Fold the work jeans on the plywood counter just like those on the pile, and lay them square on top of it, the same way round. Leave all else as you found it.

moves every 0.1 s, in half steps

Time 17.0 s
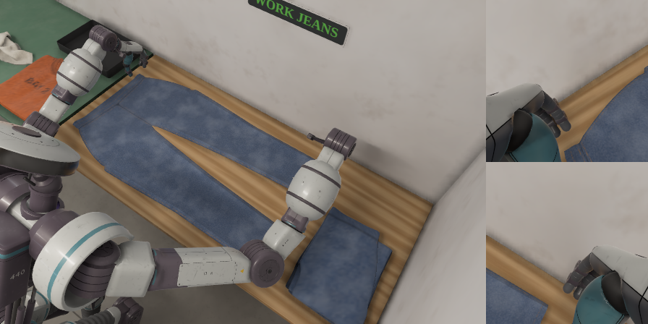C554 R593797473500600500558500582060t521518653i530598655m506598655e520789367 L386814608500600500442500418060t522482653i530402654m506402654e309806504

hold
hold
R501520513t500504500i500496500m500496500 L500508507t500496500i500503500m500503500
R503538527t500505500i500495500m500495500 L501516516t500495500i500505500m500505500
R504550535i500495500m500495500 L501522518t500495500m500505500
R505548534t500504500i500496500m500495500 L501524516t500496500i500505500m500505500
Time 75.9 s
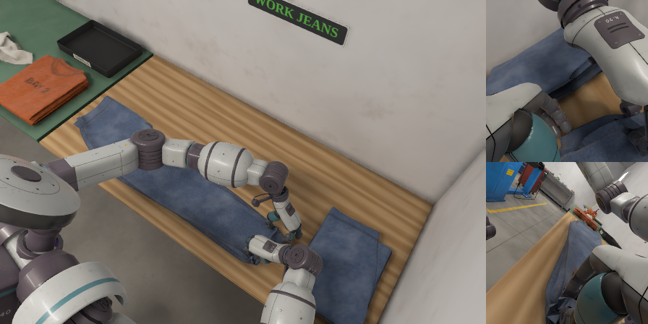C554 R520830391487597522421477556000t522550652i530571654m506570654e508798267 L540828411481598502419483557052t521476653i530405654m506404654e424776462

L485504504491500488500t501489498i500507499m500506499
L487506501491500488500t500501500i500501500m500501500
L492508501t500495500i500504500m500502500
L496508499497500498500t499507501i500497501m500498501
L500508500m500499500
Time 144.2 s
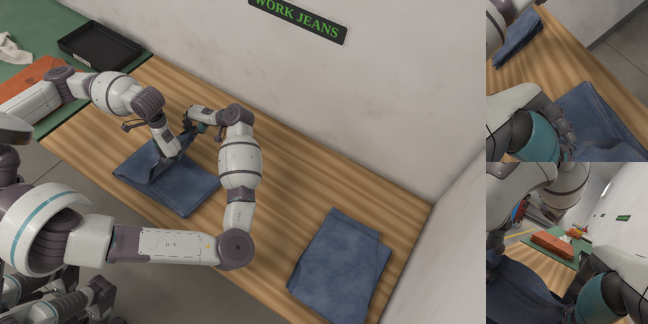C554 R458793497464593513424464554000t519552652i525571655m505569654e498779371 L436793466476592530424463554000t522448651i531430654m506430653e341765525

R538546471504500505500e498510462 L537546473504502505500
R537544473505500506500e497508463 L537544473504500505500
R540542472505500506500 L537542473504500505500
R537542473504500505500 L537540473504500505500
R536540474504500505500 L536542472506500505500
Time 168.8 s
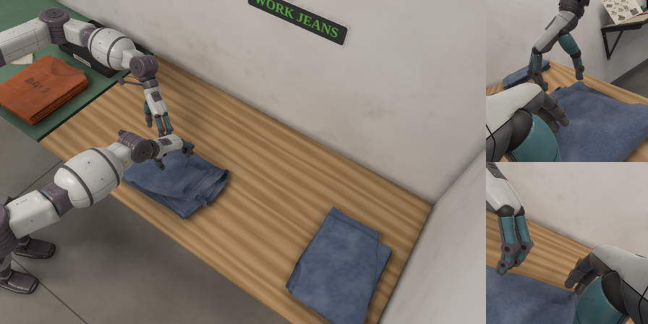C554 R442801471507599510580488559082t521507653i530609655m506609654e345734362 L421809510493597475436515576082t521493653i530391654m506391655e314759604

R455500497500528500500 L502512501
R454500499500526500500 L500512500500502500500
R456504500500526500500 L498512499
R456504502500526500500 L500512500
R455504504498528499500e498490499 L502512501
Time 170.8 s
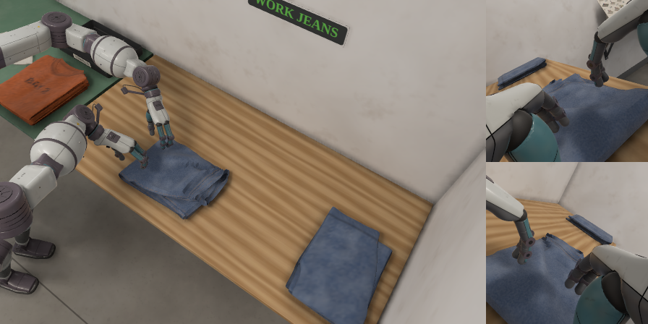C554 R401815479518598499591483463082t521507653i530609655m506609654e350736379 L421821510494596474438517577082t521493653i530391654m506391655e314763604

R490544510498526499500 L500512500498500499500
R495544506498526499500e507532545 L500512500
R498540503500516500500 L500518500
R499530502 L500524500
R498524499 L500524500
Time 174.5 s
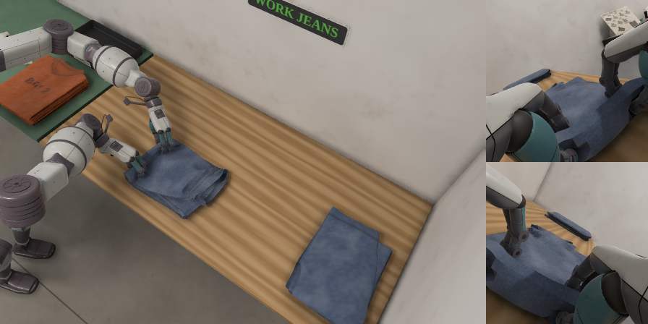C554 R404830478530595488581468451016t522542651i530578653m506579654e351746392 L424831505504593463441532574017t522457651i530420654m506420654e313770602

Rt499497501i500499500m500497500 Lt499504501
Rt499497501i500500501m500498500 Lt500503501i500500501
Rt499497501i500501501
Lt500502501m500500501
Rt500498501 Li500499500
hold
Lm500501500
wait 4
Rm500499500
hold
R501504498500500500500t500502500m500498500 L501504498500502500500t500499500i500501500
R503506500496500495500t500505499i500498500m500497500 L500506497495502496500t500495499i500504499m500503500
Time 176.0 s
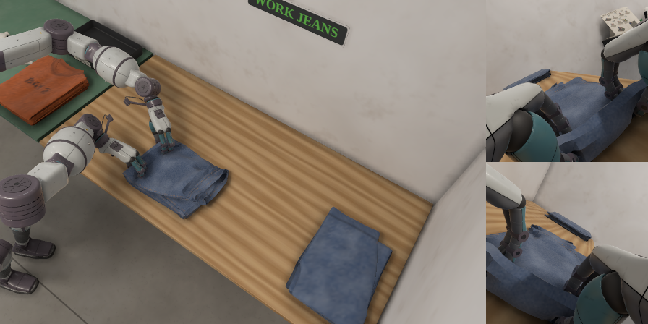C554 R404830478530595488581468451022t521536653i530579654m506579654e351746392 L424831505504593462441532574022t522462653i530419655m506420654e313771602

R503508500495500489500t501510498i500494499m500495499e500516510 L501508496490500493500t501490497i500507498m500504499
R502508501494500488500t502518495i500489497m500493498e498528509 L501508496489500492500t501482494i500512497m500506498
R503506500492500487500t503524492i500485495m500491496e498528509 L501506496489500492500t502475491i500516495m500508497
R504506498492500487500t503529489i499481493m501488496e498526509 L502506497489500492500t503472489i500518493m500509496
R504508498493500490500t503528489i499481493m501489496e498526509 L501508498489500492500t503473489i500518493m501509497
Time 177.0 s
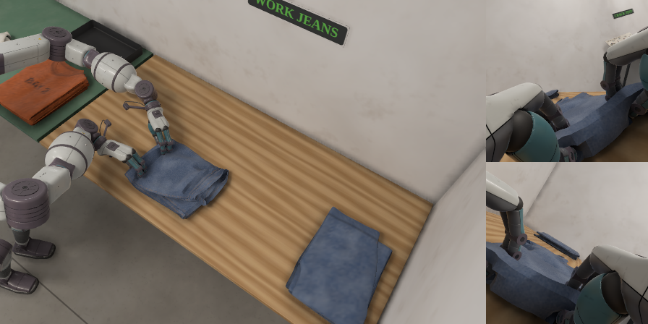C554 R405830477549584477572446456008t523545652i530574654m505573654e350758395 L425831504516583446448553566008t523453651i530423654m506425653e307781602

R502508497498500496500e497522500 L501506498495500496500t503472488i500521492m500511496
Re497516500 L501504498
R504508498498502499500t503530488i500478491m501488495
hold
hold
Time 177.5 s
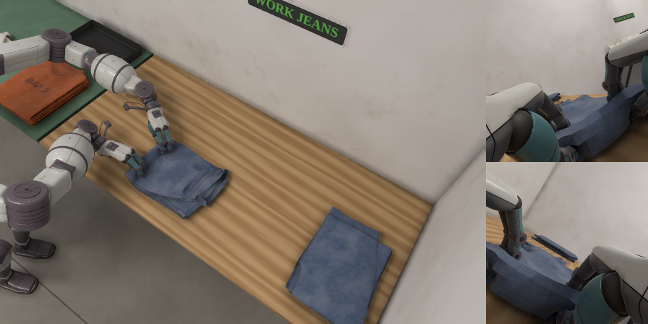C554 R405830477550583476571444456008t523545652i529574654m506573654e350760396 L425831504518581444448556565008t523453651i531424654m506426654e306782602

R502506497m500487495
hold
Rt503531487i500477491
hold
Ri499477491
Rm501487494
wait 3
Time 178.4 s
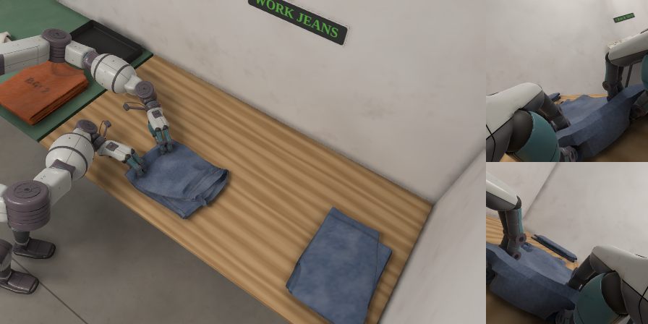C554 R405830477550583475571444457007t523545652i530574655m506572655e350760396 L425831504518581444448556565008t523453651i531424654m506426654e306782602

R505498496500500503500e498508489 L502494497502500501500
R506488495e497510483 L505484496
R508480493502500504500 L506476495503500502500
R508476496502500504500 L506474495503500502500t502474490i499520493
R508472496502500504500 L506470495503500502500t501480492i499516494m500507497
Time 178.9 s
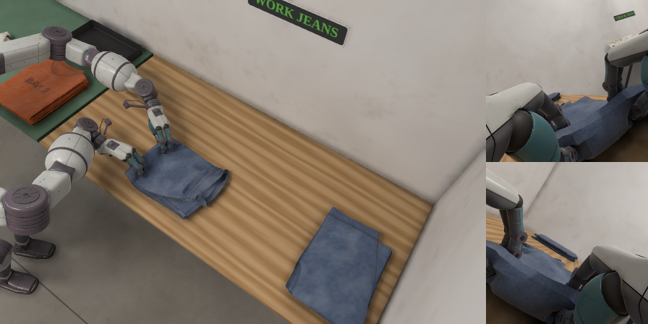C554 R406827476548584476572447456007t523545652i530573655m506571655e350760392 L426827503517583446447554566008t523453651i531424654m506426654e308779603

R508470496502500504500 L506470495505500504500t500485495i499512496m500506498
R509468494504500505500 L508466496505500504500t500487496i499511497m500505499
R509468492504500505500e502476484 L509466494503500502500t501483494i499513496m501506498
R512466491504500505500 L512464491503500502500t500488496i499510497m501505498
R513464492 L512464491505500504500t500487496e520472497
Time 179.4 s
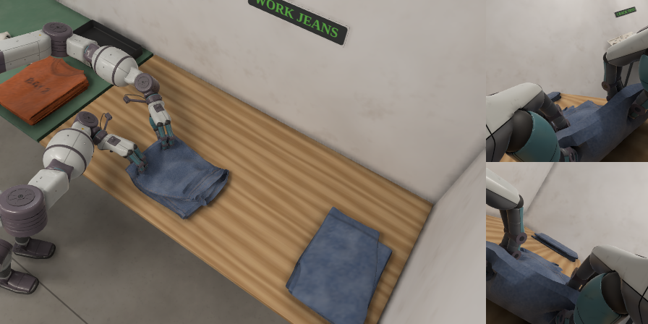C554 R409818475544587479574451455007t523545652i530573655m506571654e350755388 L428819502514585449446550568009t523454652i530424654m506426654e311774603

R514466491504500505500 L513464489505500504500t501485495i499511496m500506498
R514464491504500505500 L515464489505500504500
R515464486504500505500t503532486 L514464488505500504500t501486496i500510497m500505498
R517464487e500472483 L515462489505500504500t501483494i500512496m500506497
R517464487502500504500 L515462489505500504500t502479493i500514495m500507497
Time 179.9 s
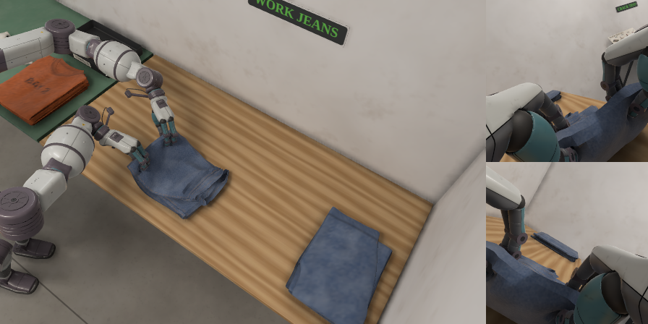C554 R413809472541589481576455453007t523545652i530573655m506571654e350750384 L432809499511588453444545570009t522455653i530424654m506426654e316768601

R515464489504500505500 L517464487t502476491i500517494m500508497
R515464489 L515462489503500502500t502473489i500519493m501509496
R515464489502500504500i499477490 L515462489503500502500t502474489
R515464489 L515462489503500502500t502473489i499519493m501510496
R515464489503500502500e498476486 L515464489503500502500t503470487i498521492m500511495e521482488
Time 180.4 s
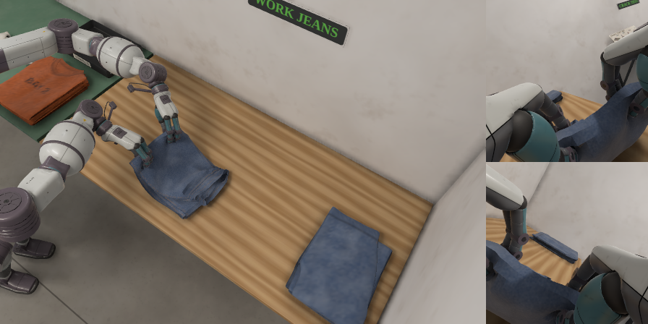C554 R417800469537591483578459453007t522545652i528573654m506571654e350745380 L436800496509589456443541571008t523454652i531425654m506427654e322765598

R515466489503500502500 L515466489t503469486i498522491e521480488
R515464489 L515466489502500501500
R513470489500500503500 L513468489m501511495
R513470489 L513468489502500501500
R513470489502500501500 L512470491502500501500t504469486
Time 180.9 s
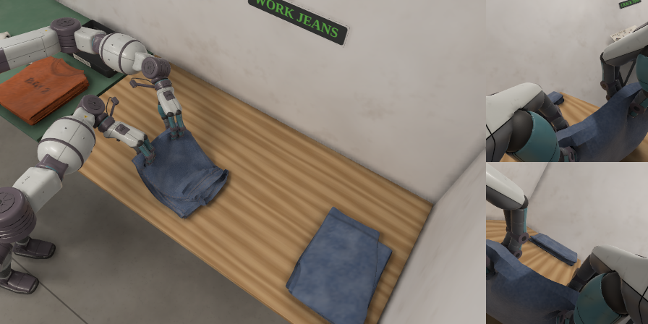C554 R421792466535592484579462452007t522545652i528573654m506571654e349740377 L440792493507590458443539572007t522454652i528425654m505427654e327762594

R512472491 L512470491502500501500
R510476493502500501500 L510476493502500501500
R509478494e498482493 L509478494
R505486496 L505486496
hold
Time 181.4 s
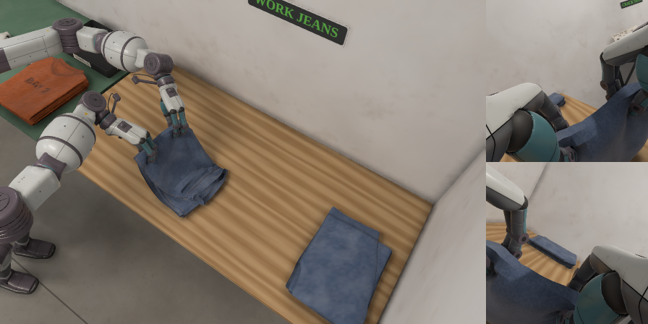C554 R424786464535593485579463452007t522545652i528573654m506571654e349737375 L443786491506591458442537573007t522454652i528425654m506427654e330760592

R498500499 Lt503471488i501521493
Lt504470487i501521492
Lt504468486i501522491
Li500523491m501512495
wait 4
R502488497 L504488498
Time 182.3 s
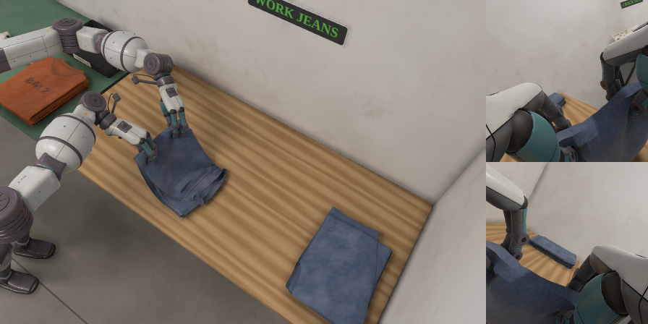C554 R424786464535593485579463452007t522545652i528573654m506571654e349737375 L443786491507591458442537572007t523454653i531426655m506427654e330760592

R508478493502500501500 L506478495502500501500
R512472491 L509470492
R512470491500500503500 L510470490
R512468491 L512468491
R512466491 L513466492502500501500
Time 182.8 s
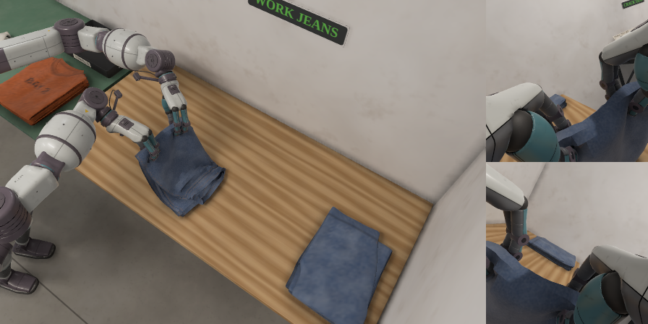C554 R426780462533593486580464452007t522545652i528573654m506571654e348734374 L445780489506591459442536573007t523454653i531426655m506427654e333758589

R513466492502500501500e498480496 L514462491
R513462492e498476496 L513460489502500501500e518478486
R513460489e496474495 L513460489
R513458489502500501500 L513456489
R513458489 L513456489
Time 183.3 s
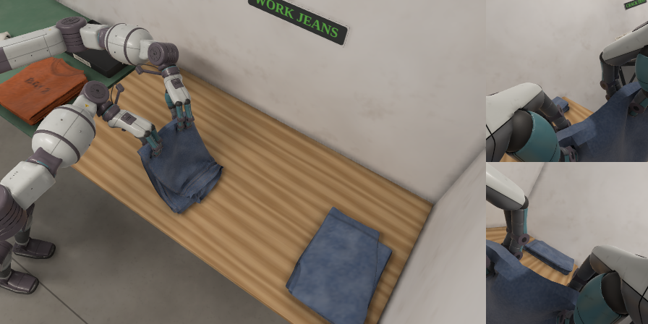C554 R430770460532594486580465451007t522545652i528573654m506571654e348728373 L449770486505592460441535573007t523454653i531426655m506427654e338753585

R513458489 L513458489502500501500
R514456488 L513456492
R513456489 L512454491
R512454491e497472500 L512454491
R510454493 L510452490
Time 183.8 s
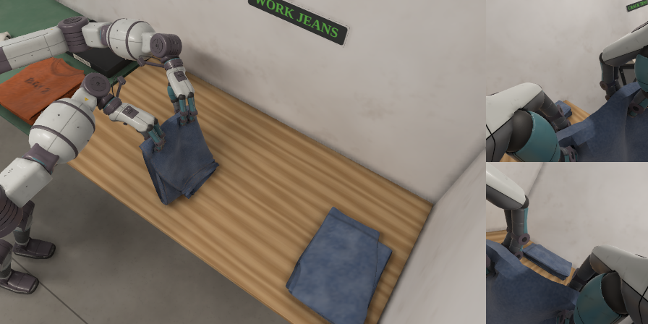C554 R434759457532594487581466451007t522545652i528573654m506571654e347723372 L453759484504592461441534573007t523454653i531426655m506427654e343749580

R510454490 L509454492e513474485
R510454490 L509454492
R510454493 L510454493
R509456494 L510456493
R509456494 L509456492
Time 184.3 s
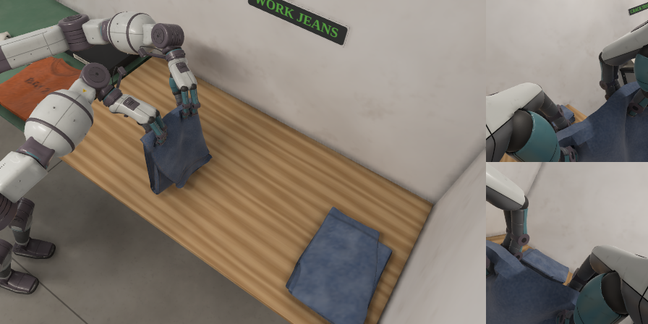C554 R437748455532594487580466451007t522545652i528573654m506570654e346718372 L456748482504592461441534573007t523454653i531426655m506427654e347743575

R508458493e494474501 L508456493
R508460493 L506458495
R505460494 L506460495
R504464495 L506462495
R506464495 L505466496
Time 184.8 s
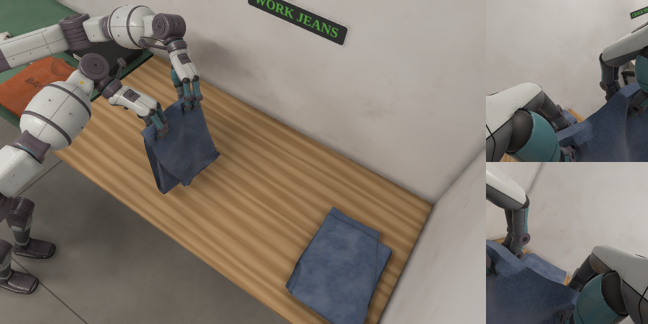C554 R439738453532594487580466451007t522545652i528573654m506570654e345713373 L458738480504592461441534573007t523454653i531426655m506427654e350739571

R505466496 L505468496e504478491
R502472497 L502472497
R500482497 L500482497
L498490499
R500498500
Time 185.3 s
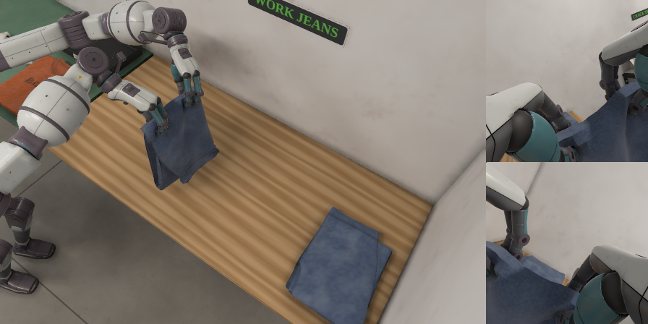C554 R440732452532594487580466451007t522545652i528573654m506570654e344711373 L459733479504592461441534573007t523454653i531426655m506427654e351735569

hold
hold
hold
hold
hold
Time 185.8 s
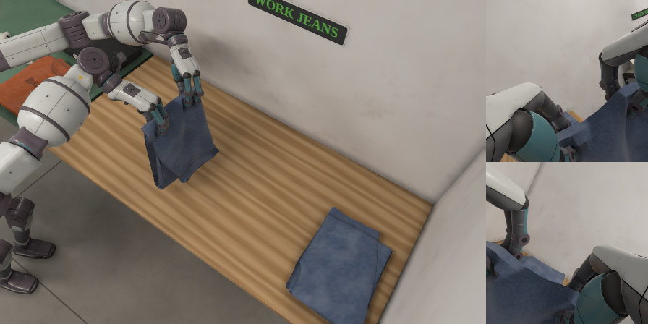C554 R440733453532594487580466451007t522545652i528573654m506570654e344711373 L459733479504592461441534573007t523454653i531426655m506427654e351735569

hold
hold
hold
hold
hold
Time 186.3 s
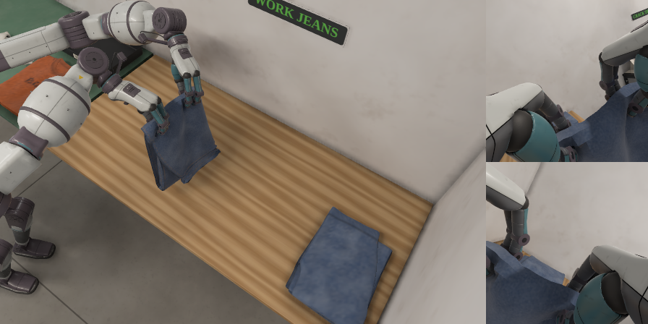C554 R440733453532594487580466451007t522545652i528573654m506570654e344711373 L459733479504592461441534573007t523454653i531426655m506427654e351735569

hold
hold
hold
hold
hold
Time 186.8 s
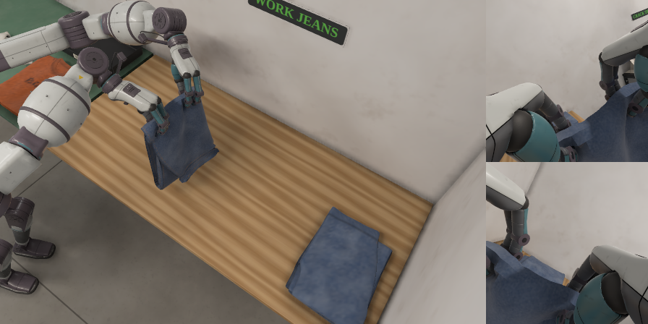C554 R440733453532594487580466451007t522545652i528573654m506570654e344711373 L459733479504592461441534573007t523454653i531426655m506427654e351735569

hold
hold
hold
hold
hold
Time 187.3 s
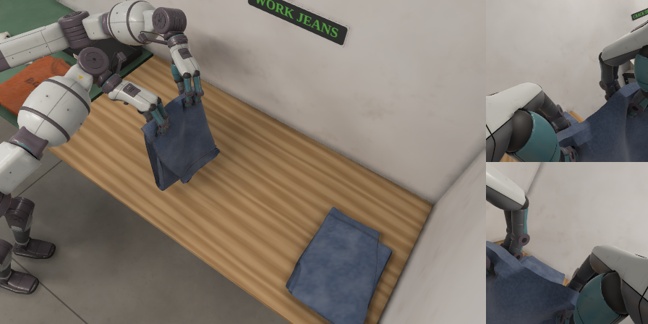C554 R440733453532594487580466451007t522545652i528573654m506570654e344711373 L459733479504592461441534573007t523454653i531426655m506427654e351735569

hold
hold
hold
hold
hold
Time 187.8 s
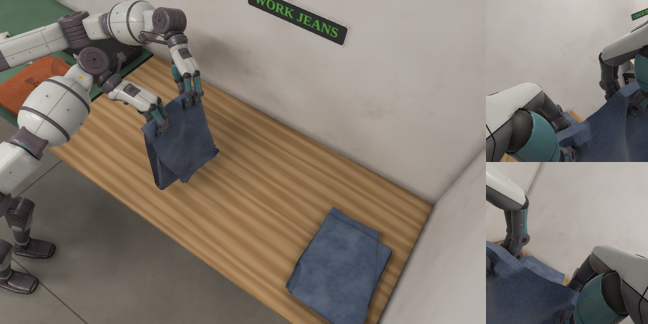C554 R440733453532594487580466451007t522545652i528573654m506570654e344711373 L459733479504592461441534573007t523454653i531426655m506427654e351735569

hold
hold
hold
hold
hold
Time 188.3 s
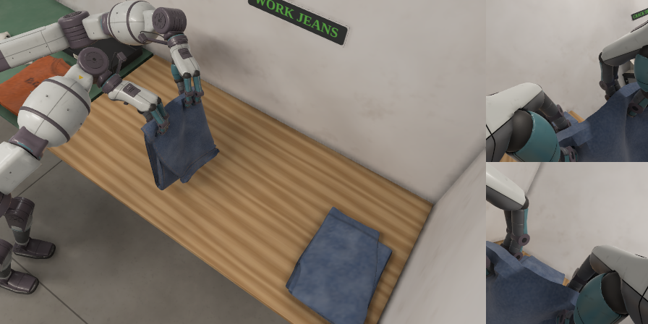C554 R440733453532594487580466451007t522545652i528573654m506570654e344711373 L459733479504592461441534573007t523454653i531426655m506427654e351735569

hold
hold
hold
hold
B501499501
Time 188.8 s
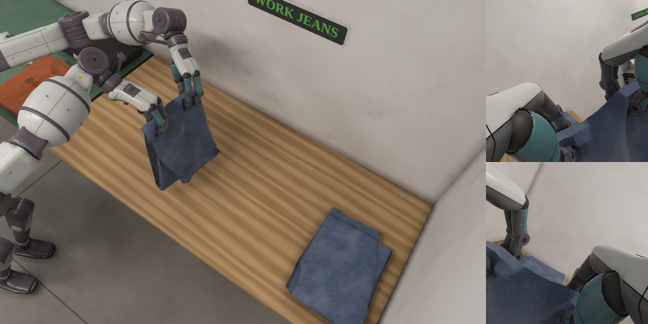C554 R440733453532594487580466451007t522545652i528573654m506570654e344711373 L459733479504592461441534573007t523454653i531426655m506427654e351735569

B504496502
B506494503
B508492504
B511489506
B513487507
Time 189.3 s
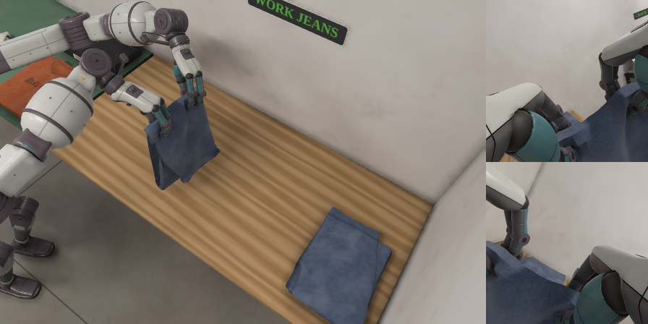C554 R443732451532594487581466452007t522545652i528573654m506570654e348711371 L462733478505592461440534573007t523454653i531426655m506427654e352735566

B515485509
B517483509
B519481511
B521479512
B523477513
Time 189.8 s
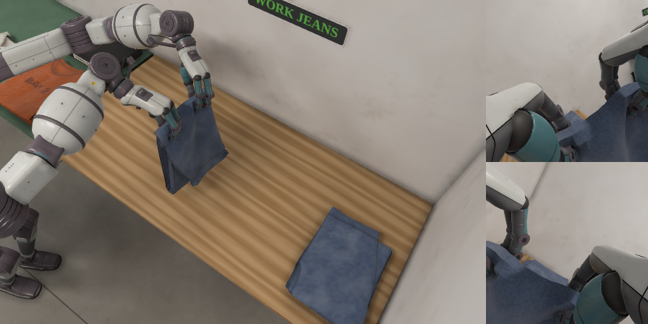C554 R451732449533594488583466456007t522545652i528573654m506570654e359711365 L468733477506592461438534570007t523454653i531426655m506427654e356735561

B525475513
B527474514
B529472516
B530470517
B531469518
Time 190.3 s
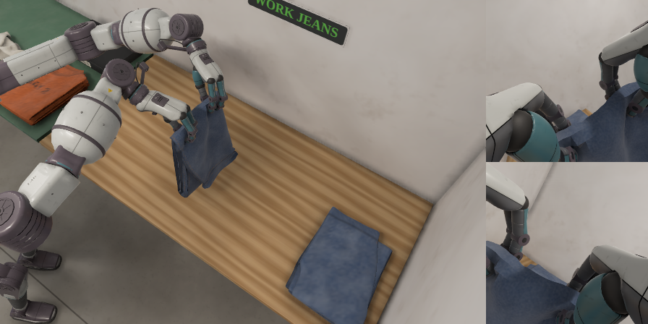C554 R463733445533594490585466460007t523545652i528573654m506570654e376711356 L479733474509592462434534567007t523454653i531426655m506427654e362735551

B533468518
B535466519
B536465520
B537464520
B538463520
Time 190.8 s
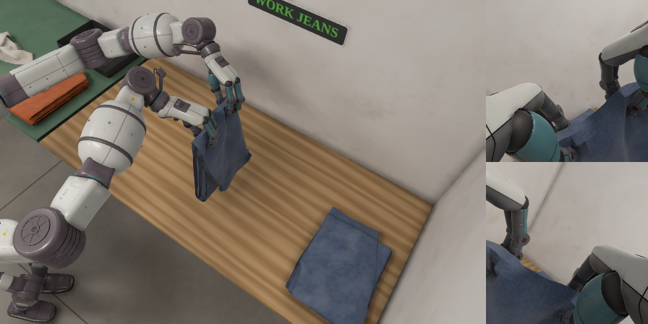C554 R479733442534594493588466466007t523544652i527573654m506570654e398711347 L493733471511592462429534562007t522454653i531426655m506427654e370735540

B539462521
B540461522
B540460522
B541460523
B541460523
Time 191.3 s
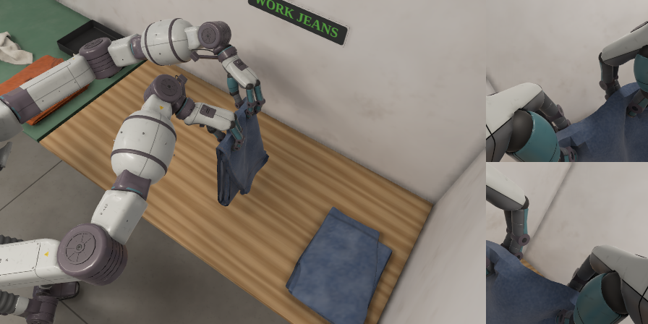C554 R497733439534594495590466473007t523544652i527573654m506570654e424711338 L508733469514592463424534556007t522454652i532426655m506427654e381735528

B542460523
Lt504467486 B542459522
B542459523
B541460523
B541460523
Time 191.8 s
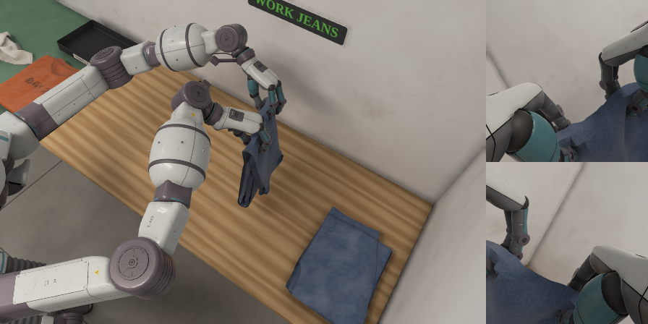C554 R516733437534594498592466481007t523544652i527573654m506570654e452711331 L525733469517592465420534549007t522454653i532426655m506427655e393735517

B541460522
Lm500513494 B540461522
B539462521
B539462521
B538463521
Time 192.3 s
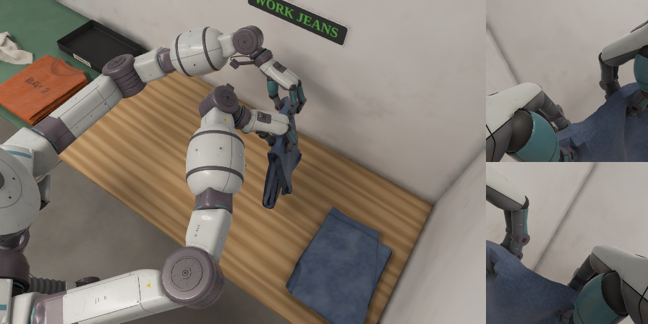C554 R535733438534594501593466489006t524544652i527573654m506570654e480711326 L541733470520592466416534543007t521454653i532426655m505427654e405735507

B537464521
B536465519
B535466519
B533467518
B531469517
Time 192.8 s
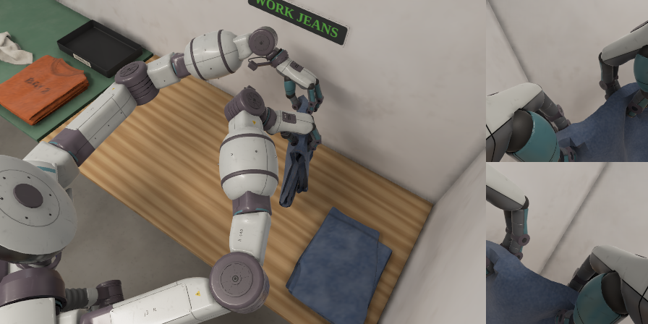C554 R551733439534594504594466496006t524545652i527573654m506570654e504711324 L555733472522592468413534537007t521454653i532426655m505427654e417735499

B530471516
B528472516
B526474515
B525476514
B523477512
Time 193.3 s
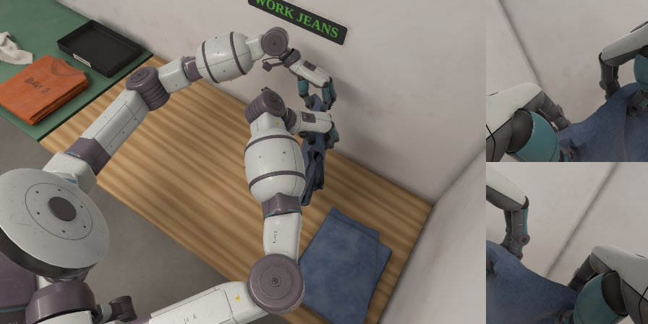C554 R563733441534594505594466501006t524545652i527573654m506570654e524711324 L566733474524592469411534532007t521454653i532426655m505427655e426735494

B521479511
B519481510
B517483510
B514486509
B512488507
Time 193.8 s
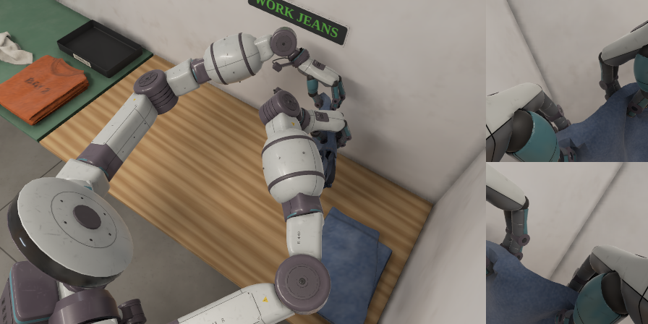C554 R572733443534594507594466504006t524545652i527573654m506570654e536711324 L573733476525592470410534528007t520454653i532426655m505427655e433735490

B510490505
B508492504
B506494503
hold
hold
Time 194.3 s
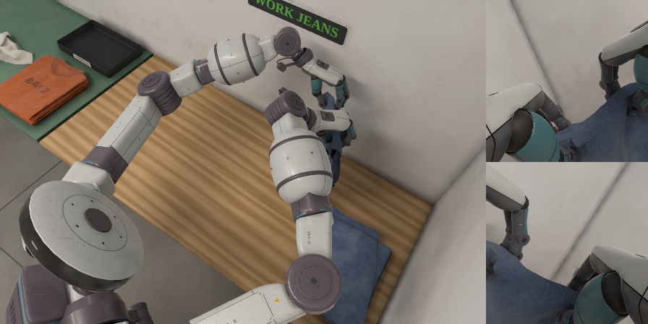C554 R575733444534594507594466506006t524545652i527573654m506570654e541711324 L576733476526592470410534527007t520454653i532426655m505427655e436735489

hold
hold
hold
hold
hold
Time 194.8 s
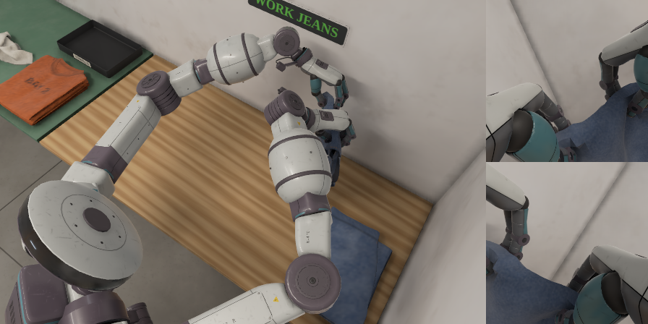C554 R575733444534594507594466506006t524545652i527573654m506570654e541711324 L575733477526592470410534527007t520454653i532426655m505427655e436735489

hold
hold
R498498499 L498498499
hold
hold
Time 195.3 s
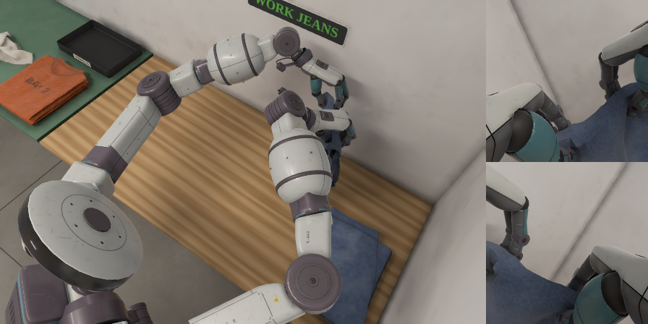C554 R575733444534594507594466506006t524545652i527573654m506570654e541711324 L575733477526592470410534527007t520454653i532426655m505427655e436735489

hold
hold
hold
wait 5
Re505530506
R497498500e509562514
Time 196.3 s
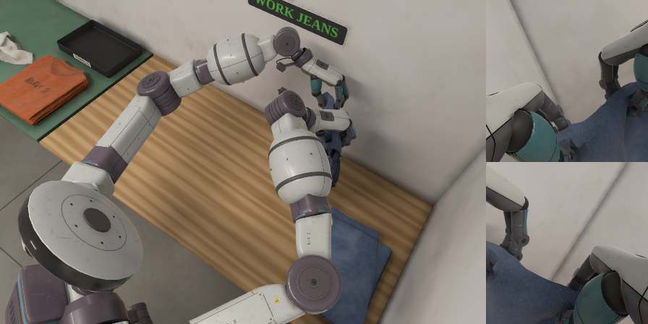C554 R575733444534594507594466506006t524545652i527573654m506570654e542713325 L575733476526592470410534527007t520454653i532426655m505427655e436735489

Re511580523
R499498502e503582527
Re498586533 Lt505468486m501512495
Re492582534
Re488586536
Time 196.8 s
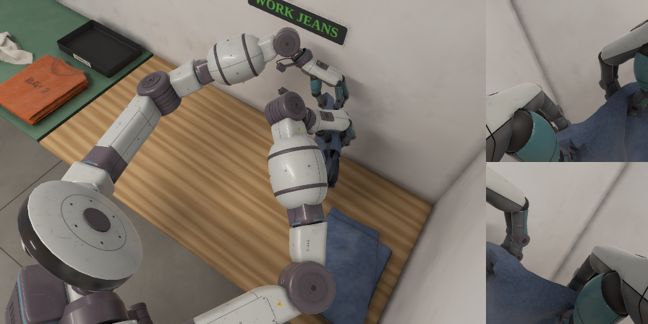C554 R575733444533594508594467506006t524545652i527573654m506570654e542735332 L575733477526592470410534527007t520454653i532426655m505427655e436736489

Re484574535 Lt504474490i498517493m501510495
Re479572539 Lt505471488i498519492m501511495
Re474570543 Lt505468486i498521491m501512494
Re469568546 Lt505466485i498523491m501513494
Re464566546
